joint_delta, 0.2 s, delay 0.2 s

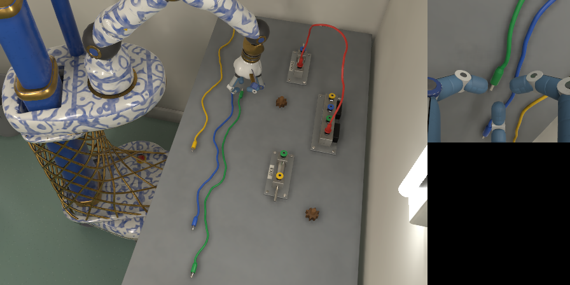R joints 26 38 26 106 160 -47 38, 482 -38 39, -12 4 -99, -87 47 12, 30, tips 0 -23 132, 20 11 133, -20 11 133. Torso joints 527. Base. Camera 250 -1044 1174, 8 57 -82, 99 -13 0

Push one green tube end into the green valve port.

R526524527519452530545501i500500500m500500500 T501 B500500500
